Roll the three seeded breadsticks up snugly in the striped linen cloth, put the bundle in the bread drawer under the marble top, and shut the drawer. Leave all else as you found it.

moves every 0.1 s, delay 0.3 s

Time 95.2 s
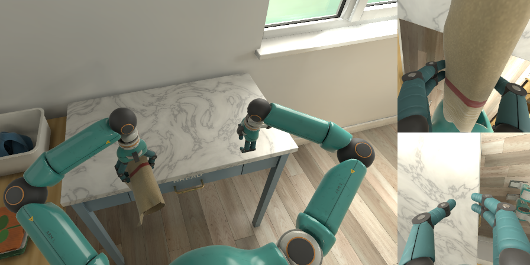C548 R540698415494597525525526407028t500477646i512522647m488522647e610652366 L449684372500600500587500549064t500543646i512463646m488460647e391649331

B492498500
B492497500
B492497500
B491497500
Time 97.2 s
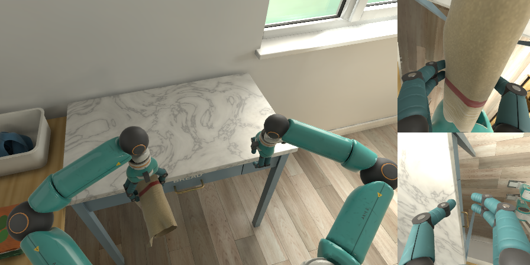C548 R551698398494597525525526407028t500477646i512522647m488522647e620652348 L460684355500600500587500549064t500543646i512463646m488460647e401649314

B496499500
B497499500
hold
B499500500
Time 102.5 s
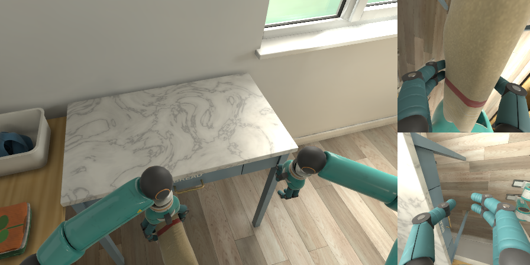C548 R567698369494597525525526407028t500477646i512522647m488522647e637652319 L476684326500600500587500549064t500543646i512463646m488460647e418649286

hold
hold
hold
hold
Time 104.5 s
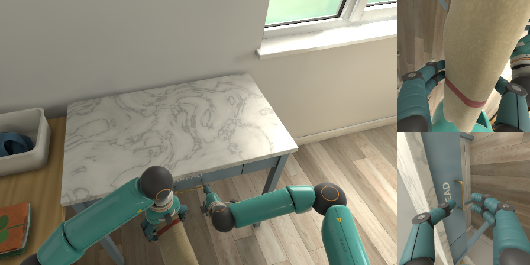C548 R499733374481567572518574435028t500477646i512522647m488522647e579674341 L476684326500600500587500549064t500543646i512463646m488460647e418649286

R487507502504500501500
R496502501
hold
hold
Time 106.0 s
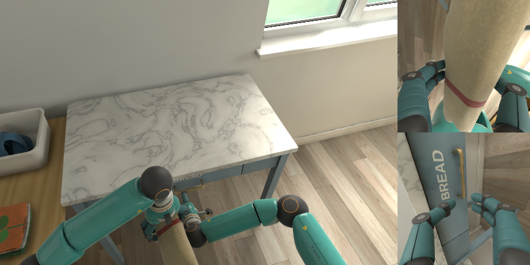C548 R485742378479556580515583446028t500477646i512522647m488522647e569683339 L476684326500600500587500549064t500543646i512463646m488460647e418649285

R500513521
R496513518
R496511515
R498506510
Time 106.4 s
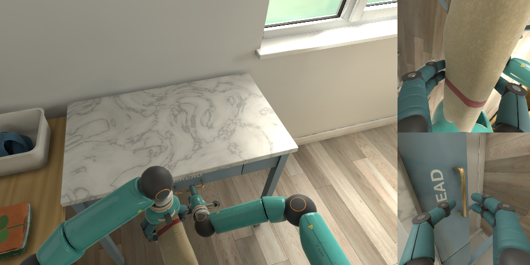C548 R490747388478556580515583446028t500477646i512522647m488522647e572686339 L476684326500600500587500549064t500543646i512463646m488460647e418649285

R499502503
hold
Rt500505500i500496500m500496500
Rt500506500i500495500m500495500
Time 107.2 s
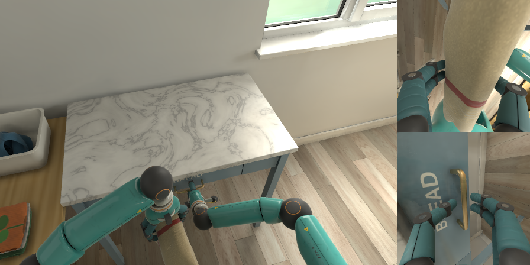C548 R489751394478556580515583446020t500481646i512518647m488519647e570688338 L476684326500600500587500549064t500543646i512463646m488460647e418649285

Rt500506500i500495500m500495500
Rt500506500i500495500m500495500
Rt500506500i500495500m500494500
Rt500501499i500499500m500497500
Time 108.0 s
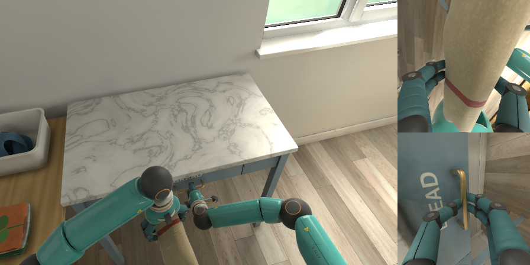C548 R489751394478556580515583446002t500491646i512510647m488510647e570689338 L476684326500600500587500549064t500543646i512463646m488460647e418649285

hold
Rt500521487
hold
R501499494 L501499500500499500500
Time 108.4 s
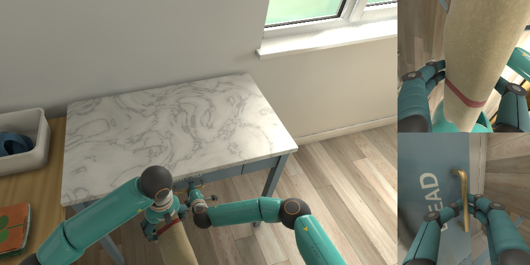C548 R489751395479556580514583446000t500496644i512506645m488506645e570689338 L476684326500600500587500549064t500543646i512463646m488460647e418649285

R502499488 L502499505501495500500e502496500
R504498481 L503500511502490499500e504491499
R507498471499499500500 L504500516502484499500e506493502
R509498464498499500500 L504500520502480499500e508497507
R511498458498500499500 L504501523503478499500e509499509
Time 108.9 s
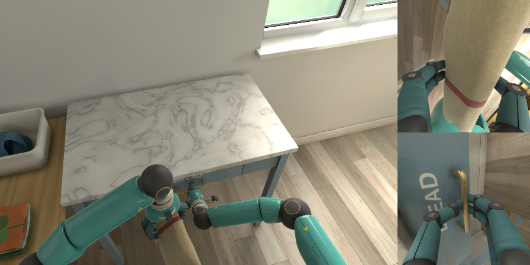C548 R489751393479556580514583446000t500495644i512506645m488506645e571689339 L477684329501600501583499555064t500543646i512463646m488460647e418647285

R512499453498500499500 L504501524504477499500e510498509
R512499451e507494502 L505501524503478499500
R512498450497499499500e503496501 L505501524503478499500
R512498451e501500500 L504502524503478499500
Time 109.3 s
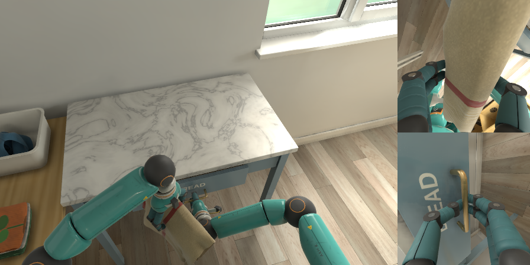C548 R493751379479557579515582445000t500495644i512506645m488506645e575688339 L478685339501600505561495579064t500543646i512463646m488460647e422646289

R512499450497500499500e500502500 L505501524504478499500
R512499450e497503499 L505500523504478499500
R512498450497499499500 L505501522503478499500
R511498450 L505501523503478499500
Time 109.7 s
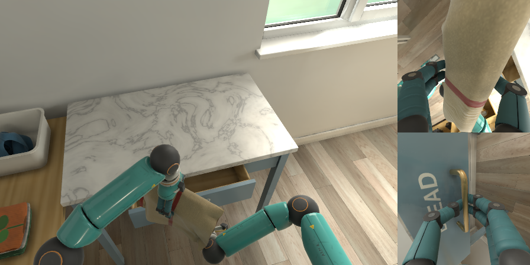C548 R498751361479559578516580443000t500495644i512506645m488506645e576687340 L480686351500600510532491594064t500543646i512463646m488460647e428646294

R511498451497500500500 L505501523503478499500
R511498450 L504500523503479499500
R511498451498499499500 L504501521503480499500
R509498456498499499500e483508495 L503501516503484499500
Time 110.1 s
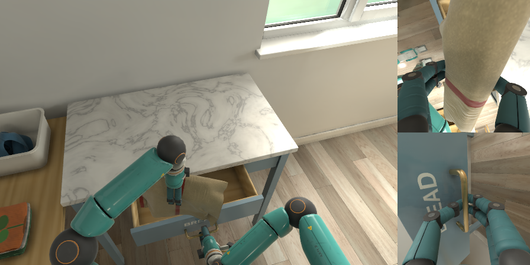C548 R503751344480562576516579440000t500495644i512506645m488506645e574690339 L482687362498599514499486599064t500543646i512463646m488460647e435645298

R507498464498499499500e483501496 L502500511502489500500
R504498476498499500500e488498497 L501499505501494500500
hold
hold
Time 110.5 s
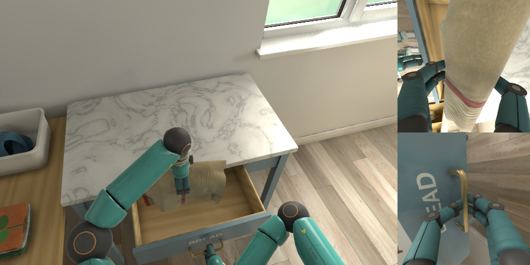C548 R507751329480563575517577439000t500495644i512506645m488505645e568693337 L483688370495599516476483595064t500543646i512463646m488460647e441646302

hold
hold
hold
L500498497
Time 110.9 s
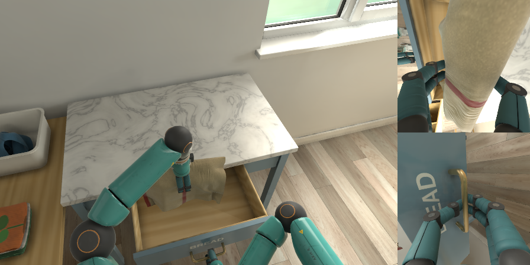C548 R508751327480564574517577438000t500495644i512505645m488505645e568692337 L483688370495599517474483595064t500543646i512463646m488460647e441646302

hold
hold
hold
hold
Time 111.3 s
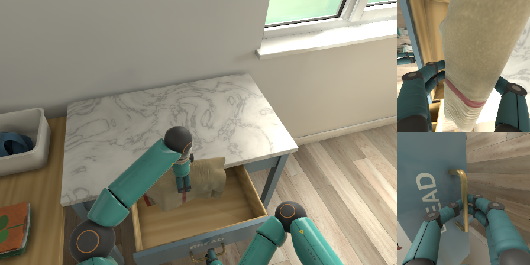C548 R508751327480564574517577438000t500495644i512505645m488505645e568692337 L483688370495598517474483595064t500543646i512463646m488460647e441646302

hold
hold
hold
hold
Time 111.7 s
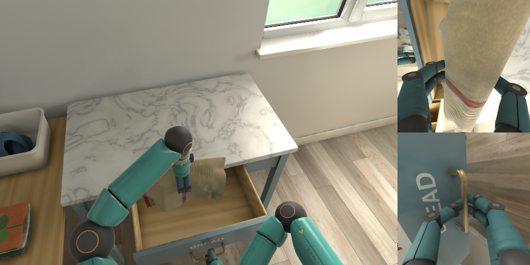C548 R508751327480564574517577438000t500495644i512505645m488505645e568692337 L483688370495599517474483595064t500543646i512463646m488460647e441646302

hold
hold
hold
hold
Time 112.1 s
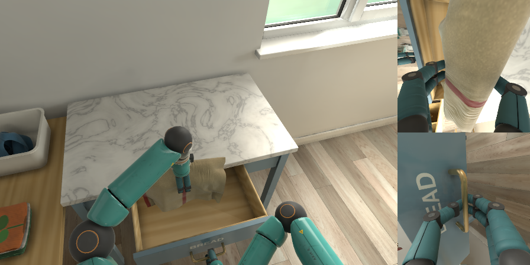C548 R508751327480564574517577438000t500495644i512505645m488505645e568692337 L483688370495599517474483595064t500543646i512463646m488460647e441646302

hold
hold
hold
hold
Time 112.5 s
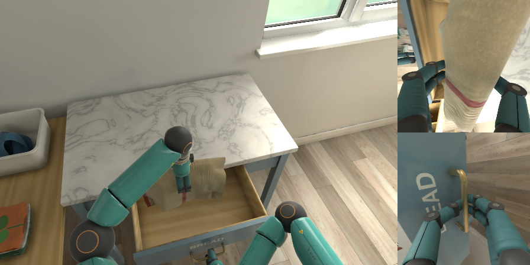C548 R508751327480564574517577438000t500495644i512505645m488505645e568692337 L483688370495599517474483595064t500543646i512463646m488460647e441646302

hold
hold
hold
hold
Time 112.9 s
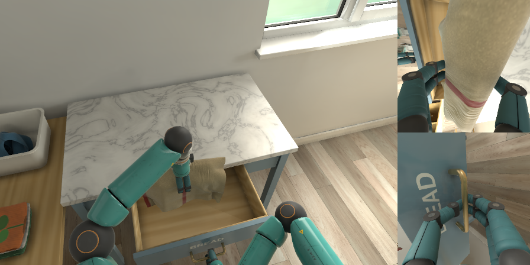C548 R508751327480564574517577438000t500495644i512505645m488505645e568692337 L483688370495599517474483595064t500543646i512463646m488460647e441646302

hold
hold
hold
R500499499500500500500
hold
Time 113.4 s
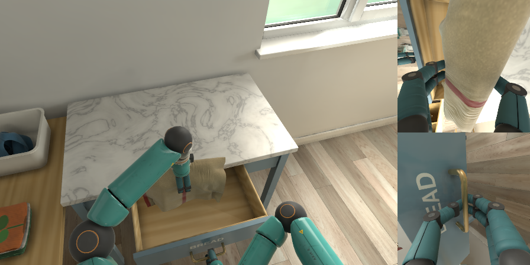C548 R508751327480564574517577438000t500495644i512505645m488505645e568692337 L483688370495599517474483595064t500543646i512463646m488460647e441646302

Rt500521487i500485492m500485492
hold
hold
R500500499500500500500
hold
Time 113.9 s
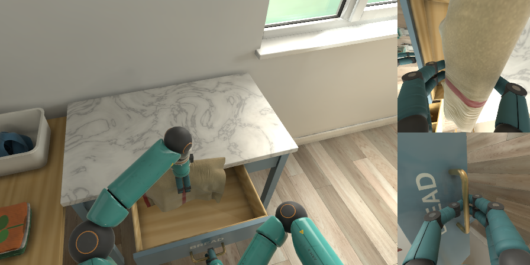C548 R507752328480564575516577438000t500498643i512504645m488504644e568692337 L483688370495598517474483595064t500543646i512463646m488460647e441646302

Rt500519488
R501499498t500518488
Rt500512493i500491496m500491496 L501503500
Rt500502498i500499499m500499499 L502513502498500499500
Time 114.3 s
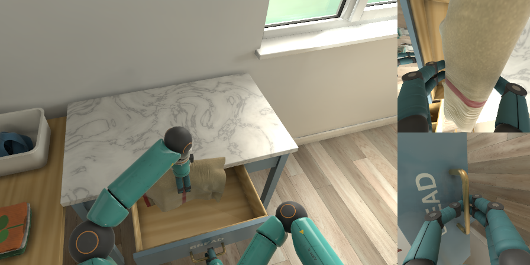C548 R507752329481564575516577439000t500499643i512504644m488504644e568692337 L483688369495598517474483595064t500543646i512463646m488460647e441646302

Rt500498499i500502500m500502500 L502525504496500499500
Rt500490501i500508501m500508501 L502535505496500499500
Rt500483502i500515502m500515502 L503540505496500499500
Rt500483502 L503541506495500498500
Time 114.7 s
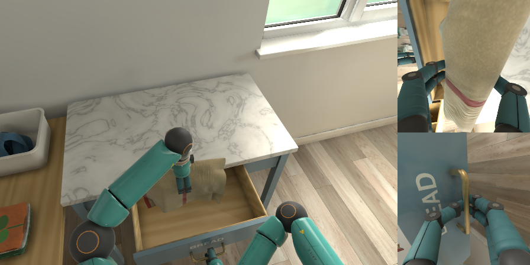C548 R507752329481564575516577438000t500497643i512505645m488505645e568692337 L484692370496599515474485595064t500543646i512463646m488460647e442649304

L503541506495500498500
L502542506495500499500
Rt500499501m500502500 L503540505495500499500t500488499
L504536501495500498500
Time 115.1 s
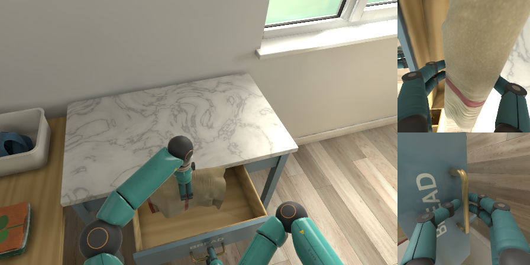C548 R508751328480564575516577438020t500481645i512518647m488518646e568692337 L485709372498600507474492596064t500543646i512463646m488460647e443658308

L504532496495500498500
L504527491496500499500
L504523487496500499500
L504521485495500498500
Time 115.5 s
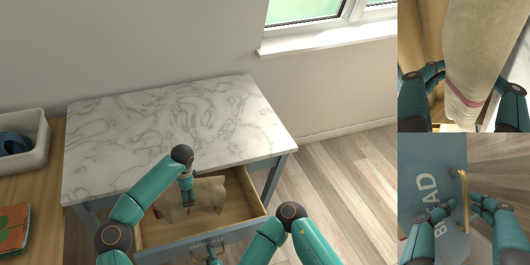C548 R508751328480564575516577438024t500479645i512520647m488520647e568692337 L486726373500600499473501596064t500543646i512463646m488460647e446667311

L504520485495500498500m500511499
L504520486495500499500
L503520488495500499500
L503520489494500498500
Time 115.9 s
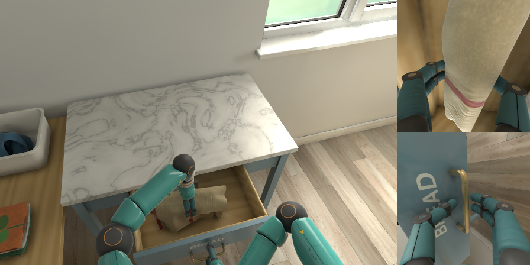C548 R508751328480564575516577438024t500479645i512520647m488520647e568692337 L488736367502600492474508596063t500543646i512463646m488460647e444672310

Rt500499500 L503519489494500498500
L503517490496500499500
L502514492497500499500
L501508496498500499500
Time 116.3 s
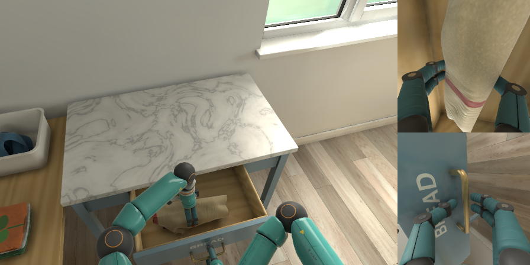C548 R508751328480564575516577438024t500479645i512520647m488520647e568692337 L490745362504599484474517595063t500543646i512463646m488461647e444678311

hold
hold
hold
Rt500498501
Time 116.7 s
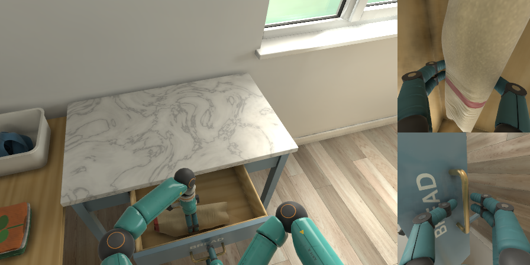C548 R508751328480564575516577438024t500479645i512520647m488520647e568692337 L490750359506598480474521594063t500543646i512463646m488461647e444680311

hold
R499500499499499500500 L500500501
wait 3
Rt500499500 L500501500
L500503500
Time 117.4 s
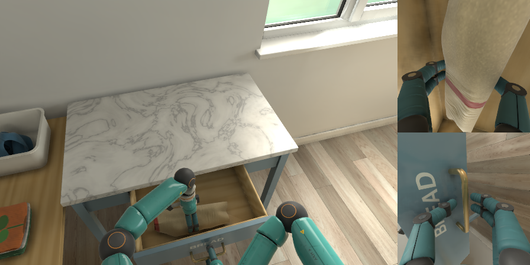C548 R507751328480564574517577438025t500479646i512520647m488520647e568692337 L490750359506598480474521594063t500543646i512463646m488461647e445680311

L500505500
L500505500
L500505500
L500504500
L500499500
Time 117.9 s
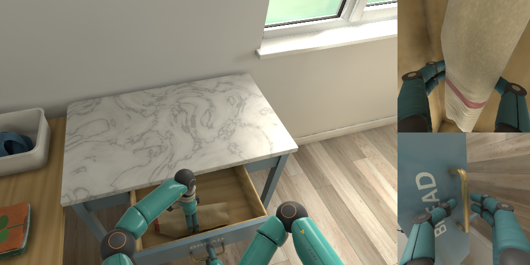C548 R507751328480564574517577438025t500479646i512520647m488520647e568692337 L490753359506598480474521594063t500543646i512463646m488461647e445681311

Lt500488499
hold
Rt500499500 L500500500
Rt500500499
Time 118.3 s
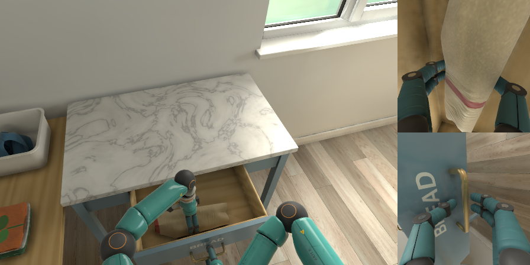C548 R507751328480564574517577438025t500478646i512520647m488520647e568692337 L490753359506598480474521594063t500542646i512463646m488461647e445682311

Rt500501500
hold
Lt500491499i500507499m500508499
Lt500498500i500498500m500500499
Lt500505500i500490500m500493500
Lt500507500i500489500m500491500
Lt500508500i500490500m500491500
Lt500507500i500495500m500496500
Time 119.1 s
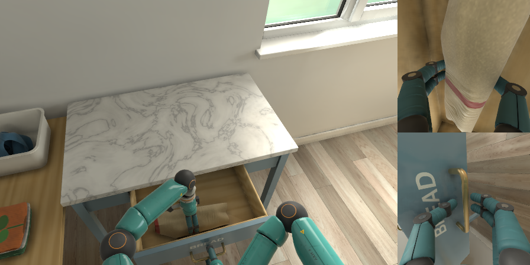C548 R507751328480564574517577438024t500479646i512520647m488520647e568692337 L490753359506598480474521594065t500543645i512462647m488459647e445682311

Lt500506500
Lt500505500i500499500m500499500
L499494500501500501500t500510499i500495500m500495500
L499483502503500501500t500510499
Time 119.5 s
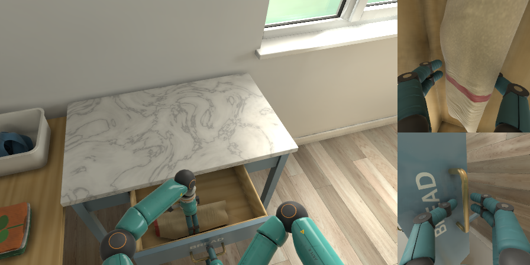C548 R507751328480564574517577438024t500479646i512520647m488520647e568692337 L491753359506598480474521594081t500549646i512451647m488451647e445682311

L499474503504500501500t500504500
L499472503505500502500t500498501
L499471502505500502500
L499468502505500502500t500497500
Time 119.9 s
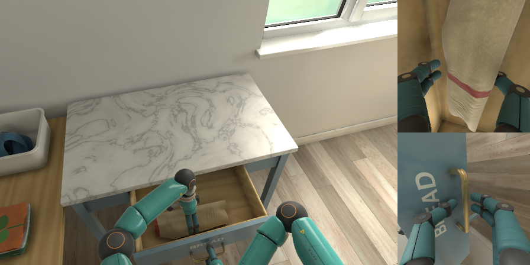C548 R507751328480564574517577438024t500479646i512520647m488520647e568692337 L490748360505598483474517595094t500559645i512447647m488447647e443678310

L496460500506500501500
L494451498506500501500
L486448495506500502500
L478450493505500502500
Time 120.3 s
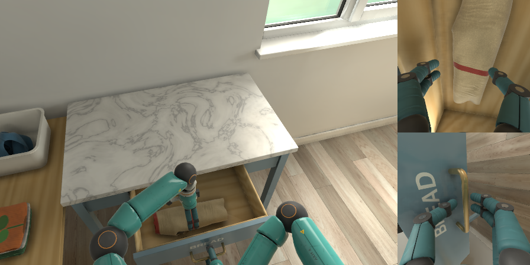C548 R507751328480564574517577438024t500479646i512520647m488520647e568692337 L490734361502600491474509596091t500556646i512447647m488447647e440669308

L467458490
L460466487
L463475488
L473483491500501500500
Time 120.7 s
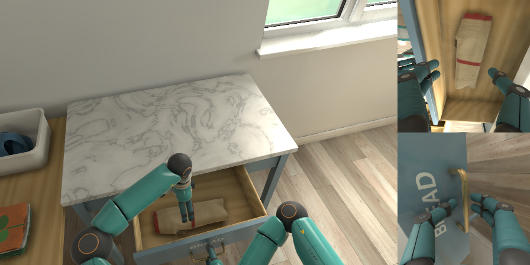C548 R507751328480564574517577438024t500479646i512520647m488520647e568692337 L482713359500600500473500596091t500555645i512447647m488447647e432658301

L484490496
hold
L499500500
hold
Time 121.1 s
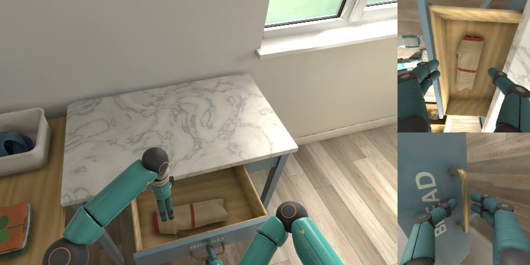C548 R507751328480564574517577438024t500479646i512520647m488520647e568692337 L468703354500600500474500597091t500555645i512447647m488447647e424655294

hold
hold
R497500512501500500500
R493500524
R490500537502500501500t500495502
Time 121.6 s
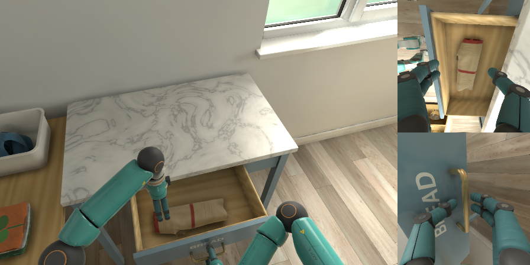C548 R507751328480564574517577438024t500479646i512520647m488520647e568692337 L467703354500600500474500597091t500555645i512447647m488447647e424655294

R488502549503501501500t500487505
R486503555503501501500t500482507
R487502555502501501500t500479508
R487501554502500501500t500477508 L500500501
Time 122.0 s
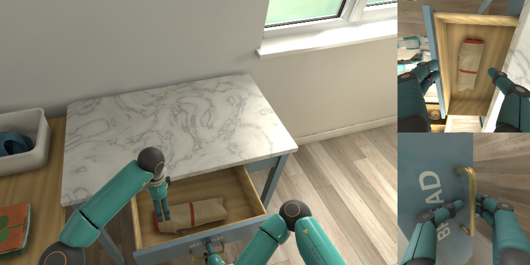C548 R505751336479563575517578440011t500493640i512520647m488521647e572689339 L467702354500600500474500597091t500555645i512447647m488447647e424655294

R487501554503500501500t500475508
R487500554504501501500t500474507e499496500
R487499555t500473507e497495500
R488498555503501501500t500473506 Le501497500
